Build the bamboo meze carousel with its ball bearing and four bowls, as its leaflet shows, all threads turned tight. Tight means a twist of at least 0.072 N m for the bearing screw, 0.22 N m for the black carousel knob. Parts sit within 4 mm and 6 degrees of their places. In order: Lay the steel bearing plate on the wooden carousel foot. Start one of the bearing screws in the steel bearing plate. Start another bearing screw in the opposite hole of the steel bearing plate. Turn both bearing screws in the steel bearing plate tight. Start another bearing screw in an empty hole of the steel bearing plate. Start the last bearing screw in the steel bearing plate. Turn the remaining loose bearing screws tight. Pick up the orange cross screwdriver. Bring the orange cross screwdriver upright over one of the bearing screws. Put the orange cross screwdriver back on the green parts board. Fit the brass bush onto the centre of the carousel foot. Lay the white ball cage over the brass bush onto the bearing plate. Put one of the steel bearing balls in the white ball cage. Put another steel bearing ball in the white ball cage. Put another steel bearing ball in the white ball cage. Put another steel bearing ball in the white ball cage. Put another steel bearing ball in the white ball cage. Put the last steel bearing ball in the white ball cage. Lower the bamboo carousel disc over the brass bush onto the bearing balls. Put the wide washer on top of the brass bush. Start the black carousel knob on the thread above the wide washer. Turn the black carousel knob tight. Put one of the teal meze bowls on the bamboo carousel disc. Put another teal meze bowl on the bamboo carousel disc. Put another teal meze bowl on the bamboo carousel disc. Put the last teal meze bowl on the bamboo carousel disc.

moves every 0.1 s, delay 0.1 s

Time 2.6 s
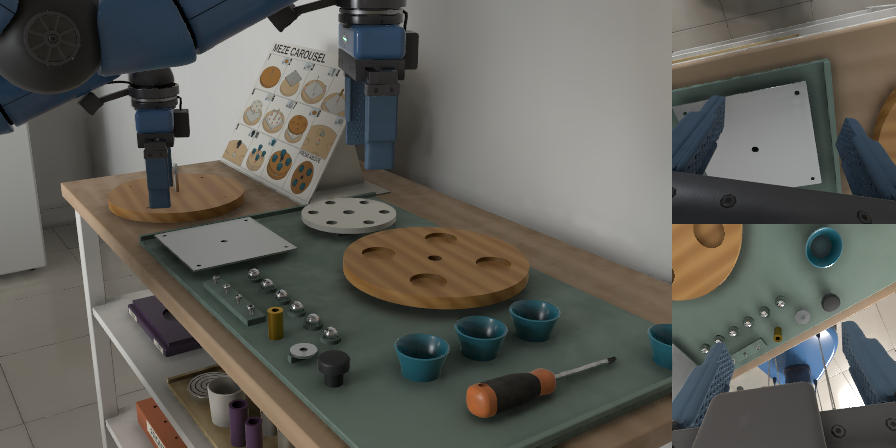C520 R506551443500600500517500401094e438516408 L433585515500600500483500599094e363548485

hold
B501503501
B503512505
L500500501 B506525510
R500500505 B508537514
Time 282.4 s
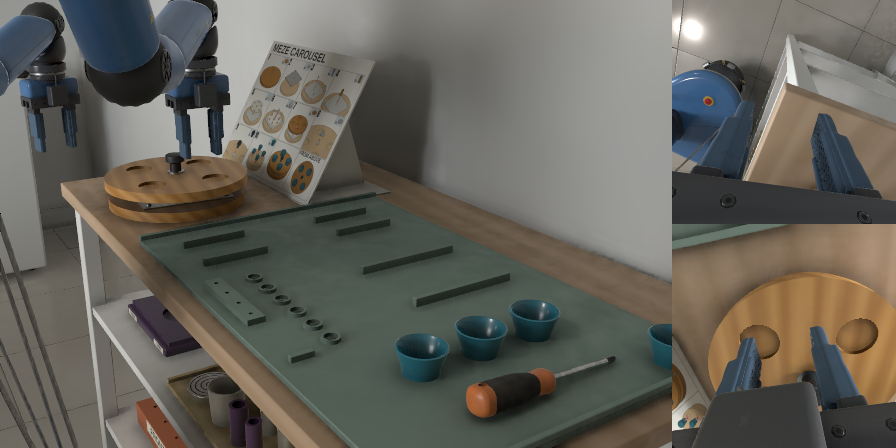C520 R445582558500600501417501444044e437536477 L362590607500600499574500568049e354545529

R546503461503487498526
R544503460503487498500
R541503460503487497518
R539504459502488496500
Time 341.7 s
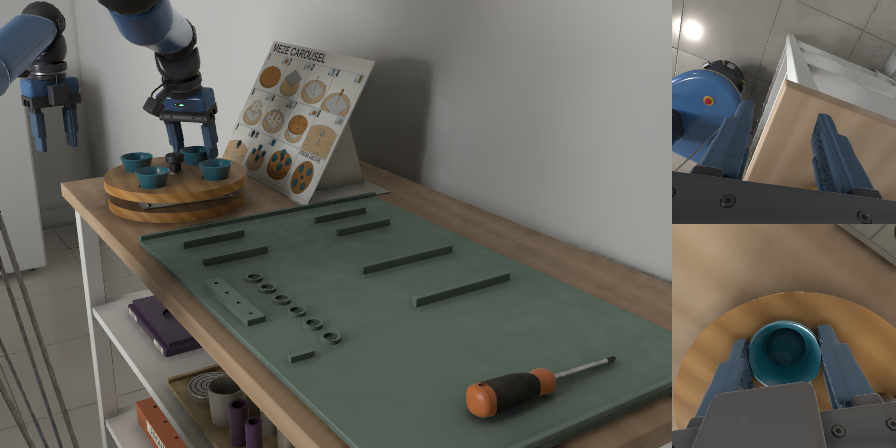C520 R431592597507597525596500473060e429508507 L363590607500600500574500568049e354545528

hold
hold
R500494500
R500484500
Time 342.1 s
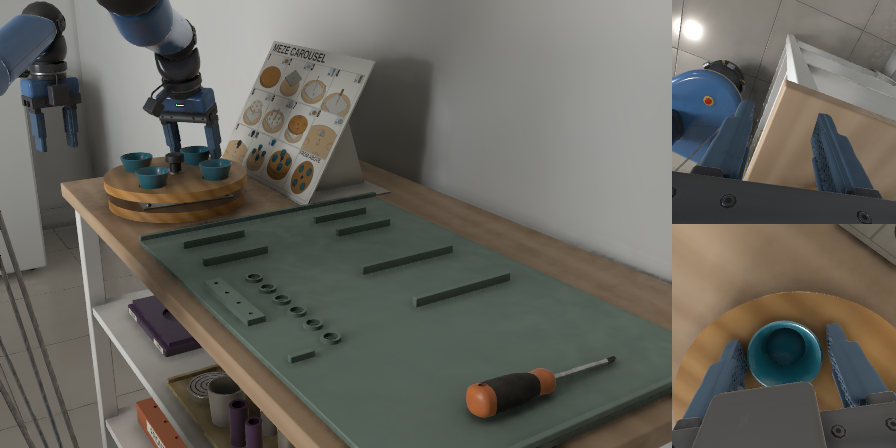C520 R431591597507597525596500473070e429509506 L363590607500600500574500568049e354545528

R500478495500500500503
R500476487
R500476478500500500504
R500478471
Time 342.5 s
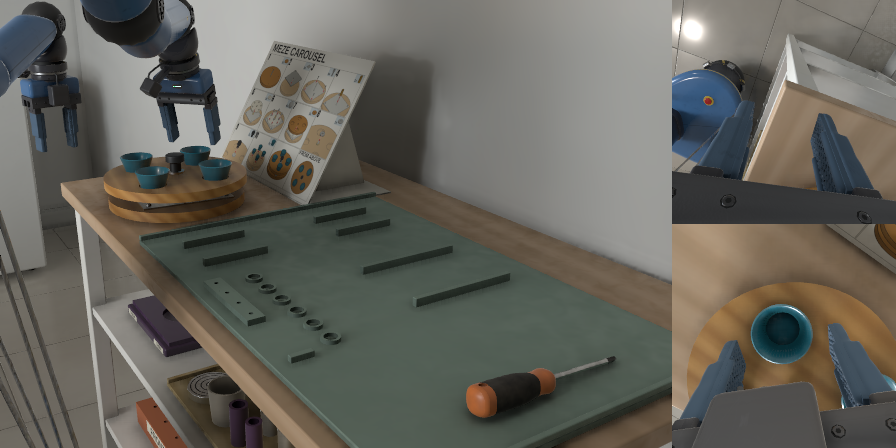C520 R431580592507597525596500474077e430520497 L363590607500600500574500568049e354545529

R500481469500500500503
R500484471
R500489479
R500496490
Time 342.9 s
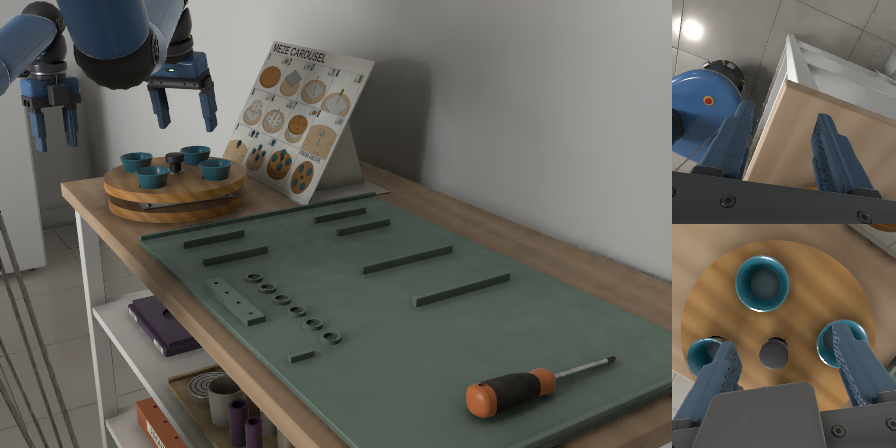C520 R432573580507596526596500474080e430530486 L363590607500600500574500568049e354545529

hold
hold
hold
hold
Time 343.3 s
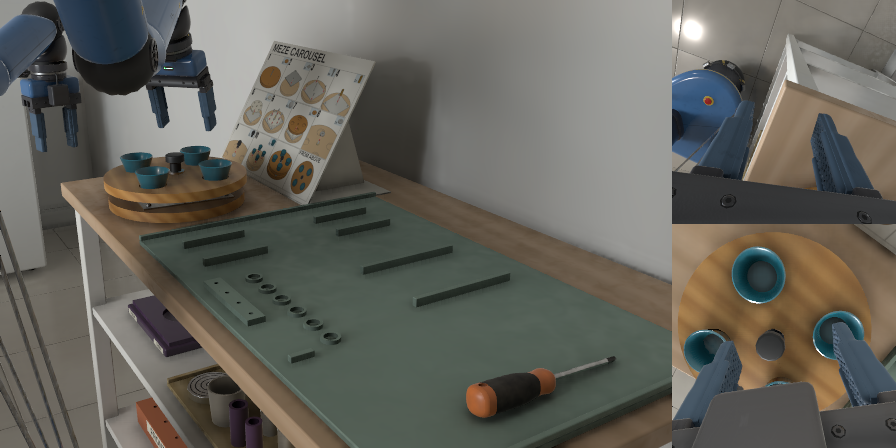C520 R432573580507597525596500474080e430530486 L363590607500600500574500568049e354545528

R500499499
hold
hold
hold
hold
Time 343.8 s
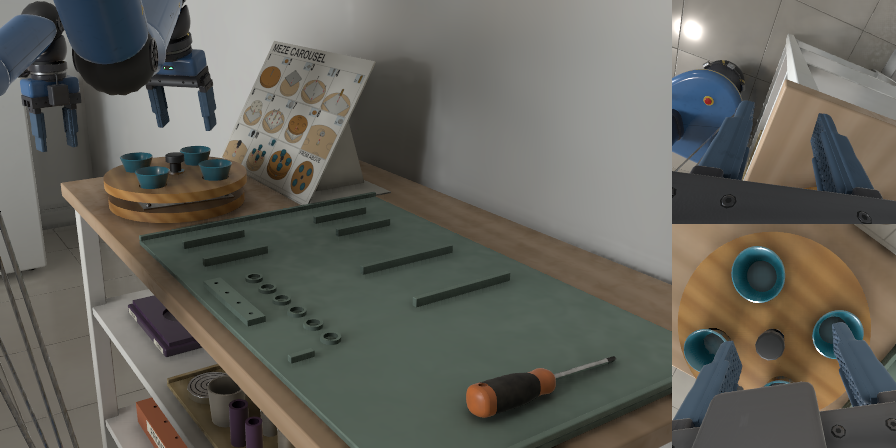C520 R432573579507597525596500474080e430530486 L363590607500600500574500568049e354545528

hold
hold
hold
hold
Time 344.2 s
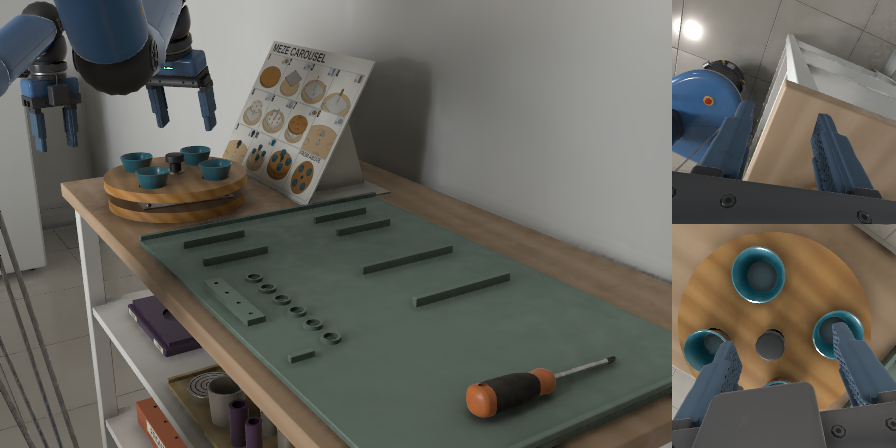C520 R432573579507597525596500474080e430530486 L363590607500600500574500568049e354545528

hold
hold
hold
hold
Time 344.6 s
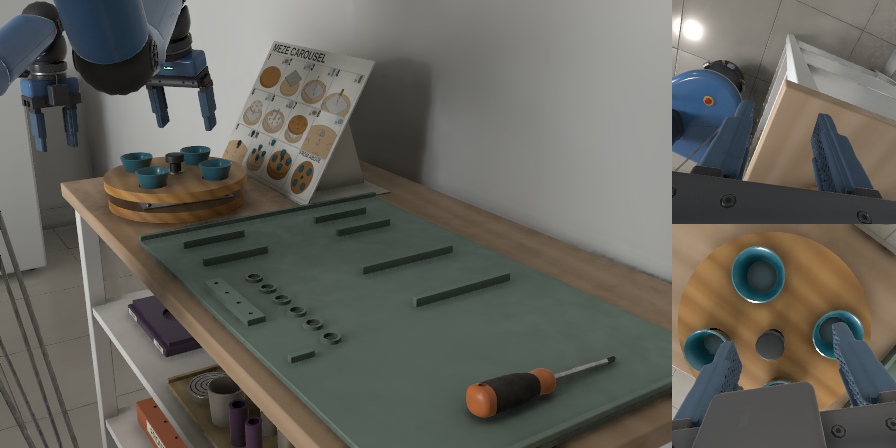C520 R432573579507597525596500474080e430530486 L363590607500600500574500568049e354545528

done
